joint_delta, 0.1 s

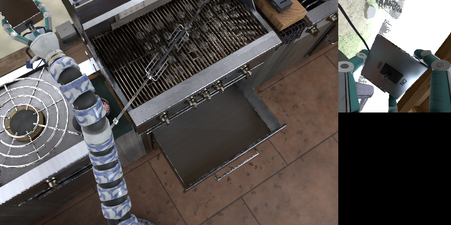R joints -53 35 12 14 27 -20 -16, 810 402 1520, 60 77 22, -13 -17 98, 109, tips 0 -69 147, 54 24 148, -55 23 148. Torso joints 316. Camera 334 -166 2313, 32 7 -94, 23 -97 1

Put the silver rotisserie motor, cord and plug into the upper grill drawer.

R481486523539489473560485t500538500i453481489m547481490
